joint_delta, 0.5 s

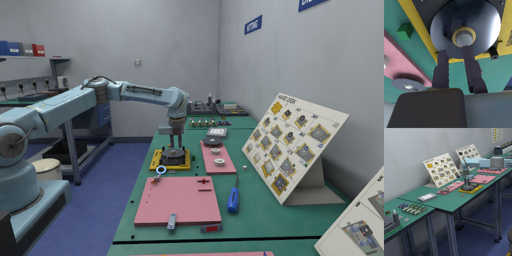R joints 15 77 -84 93 51 99 45, 384 -469 881, 6 -4 -100, 5 100 -4, 20. Torso joints 501. Base. Camera -508 -496 1219, 96 -3 -29, -3 -100 0

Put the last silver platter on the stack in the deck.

R468490502512598352204500
